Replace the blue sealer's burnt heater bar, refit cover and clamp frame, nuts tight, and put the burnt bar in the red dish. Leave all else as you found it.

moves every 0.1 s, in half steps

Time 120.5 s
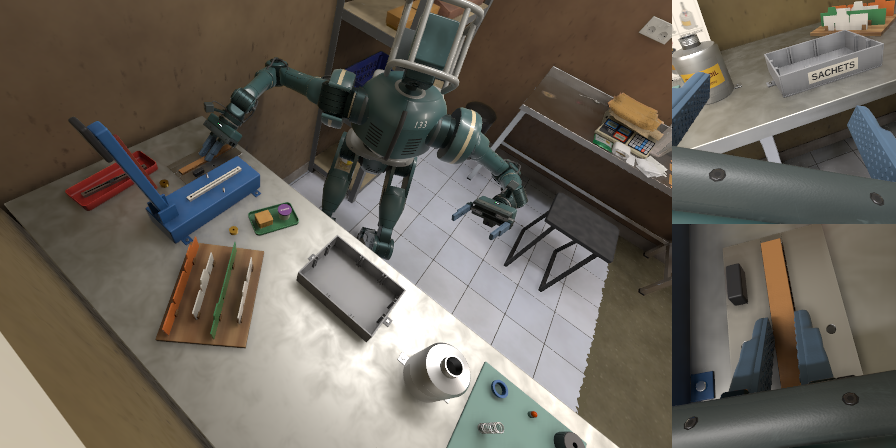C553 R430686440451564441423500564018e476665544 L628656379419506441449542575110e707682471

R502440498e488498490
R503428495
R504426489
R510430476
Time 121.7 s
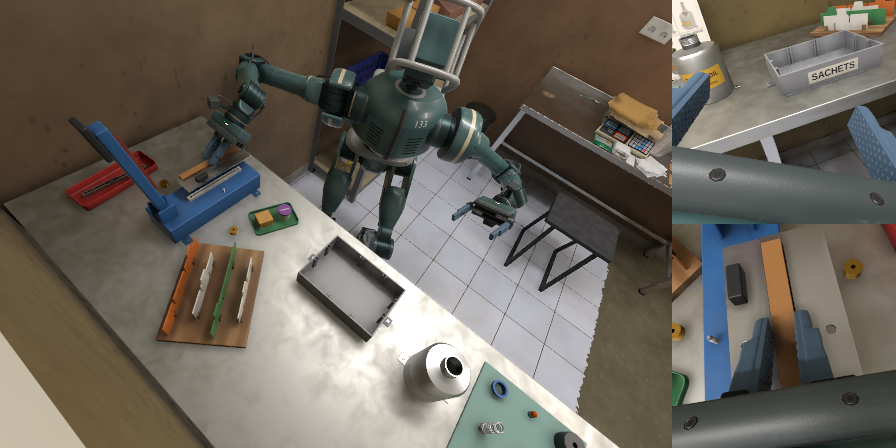C553 R442664414452564440423500563018e455651517 L629656379419506441448542575110e707681471

R529506441
R521510459500500500500
R510514480
R505510493
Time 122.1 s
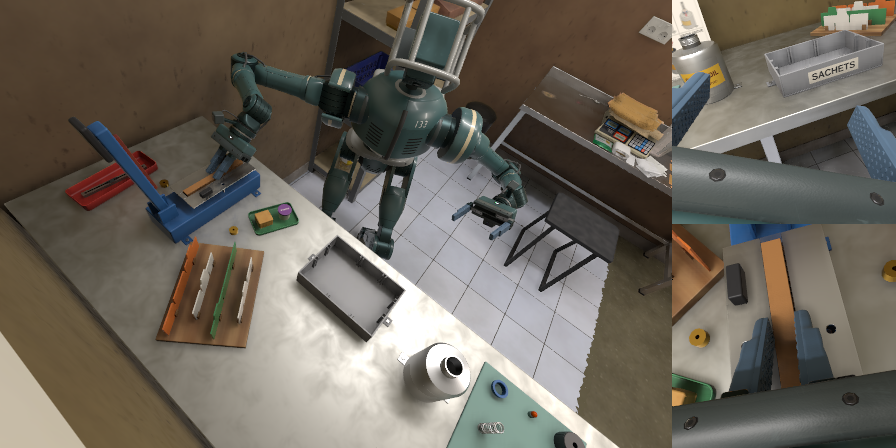C553 R446666405452564441423500563018e452647508 L629656379419506441448542575110e707681471

hold
hold
hold
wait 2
R498502500500500502500
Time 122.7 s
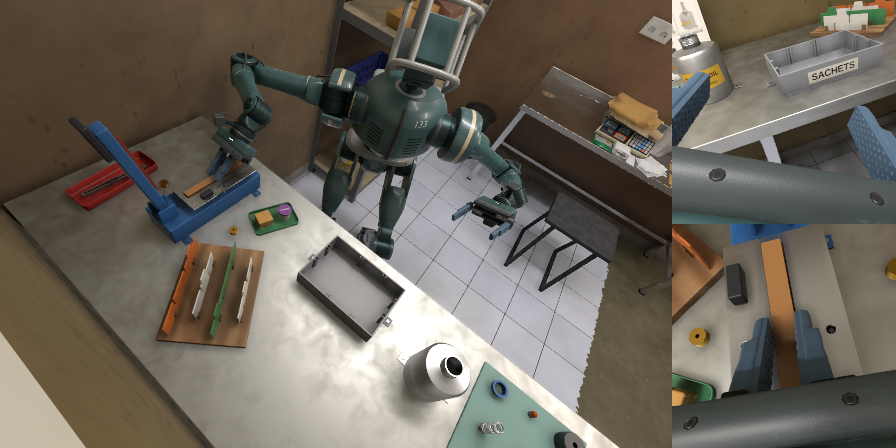C553 R446667404452564440422500563018e452646508 L629656379419506441449542575110e707681471

R496508501
R498512500500500502500
R500512500
R500512500
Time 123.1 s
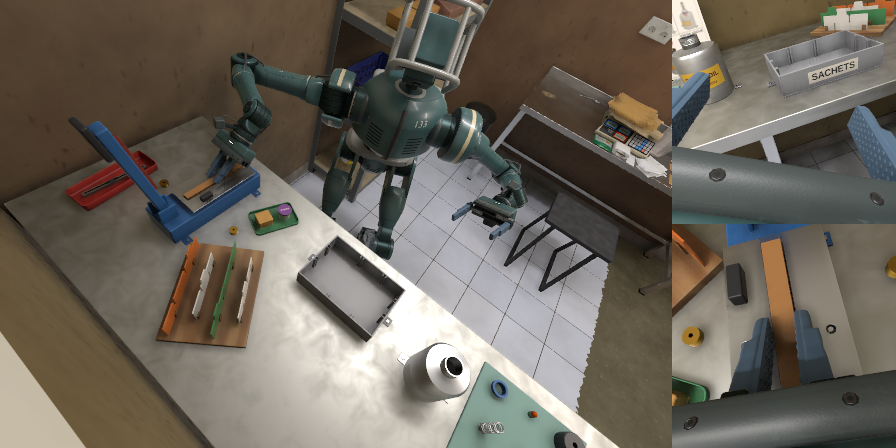C553 R446669404451564441422499563018e452647508 L629656379419506441449542575110e707681471

R500512500
R500512502
R502510502
R500506500
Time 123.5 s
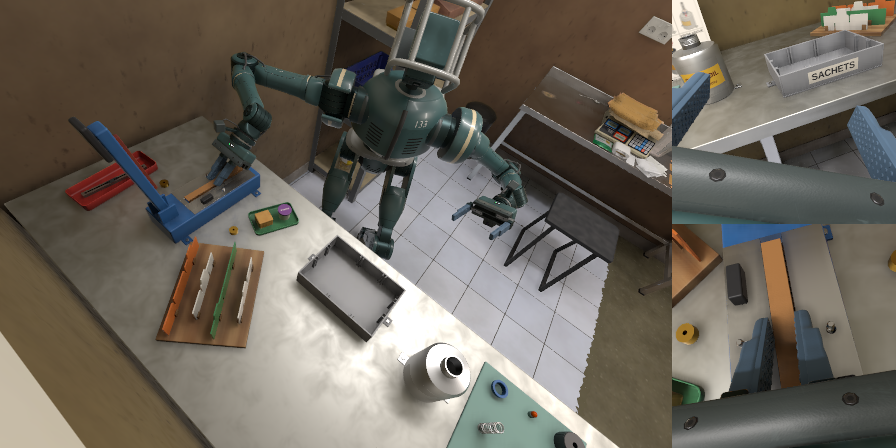C553 R446672404451564441422499563018e452647509 L629656379419506441449542575110e707681471

hold
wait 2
R500502500502500500510
hold
R500502500500500500500
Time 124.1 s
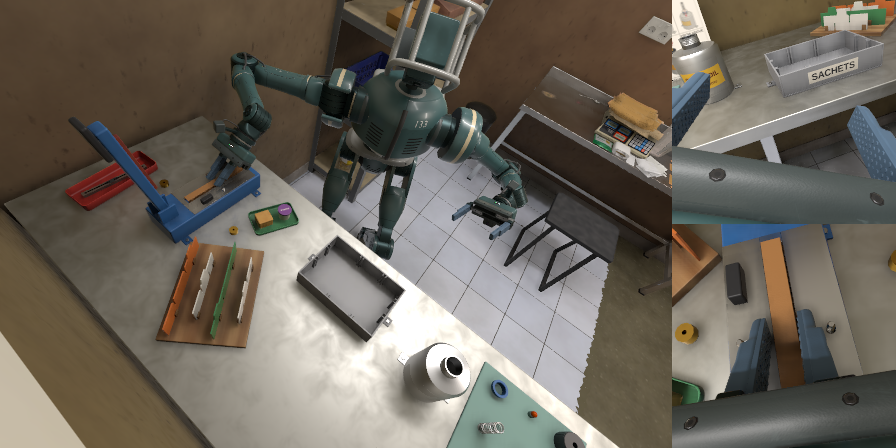C553 R446672404451564441422499563027e452647508 L629656379419506441449542575110e707681471

hold
R500494500
R500480500
R504468497506492499500
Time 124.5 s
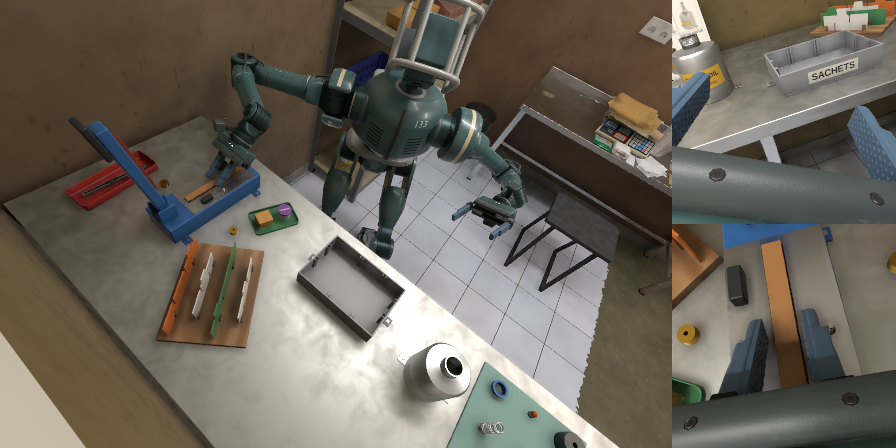C553 R446670404451564441422499563028e452647508 L629656379419506441448542575110e707681471

R508466490516482497500
R513470481522474498503
R519480470526470497500
R521490463526468497500
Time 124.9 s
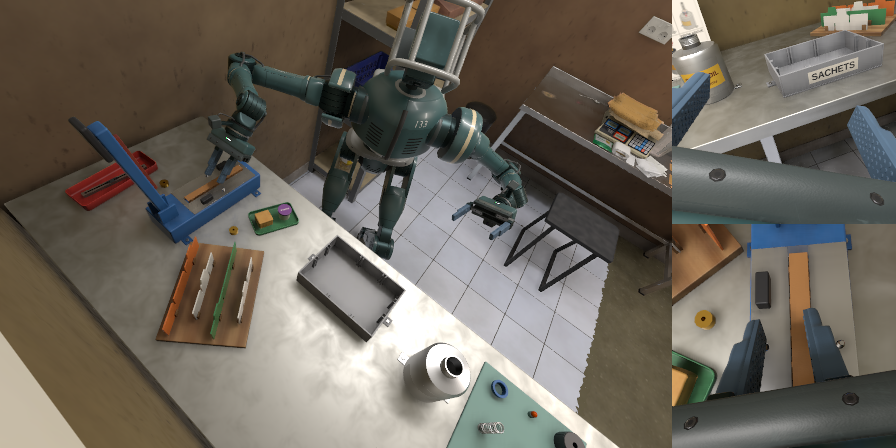C553 R449664400463574444413492548031e450644502 L629656379419506441448542575110e707681471

R523498461526470497500
R525502461524470497500
R525504461524470497500
R523504463524472497504
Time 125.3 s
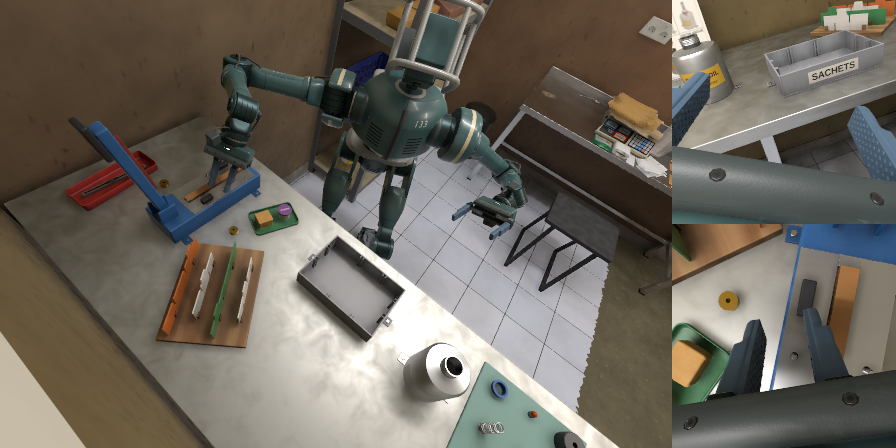C553 R453664393475583450405488528031e450639489 L629656379419506441448542575110e707681471

R521502463526472497500
R521504463526470497500
R521504463524470497500
R521508463524470497503e517474431
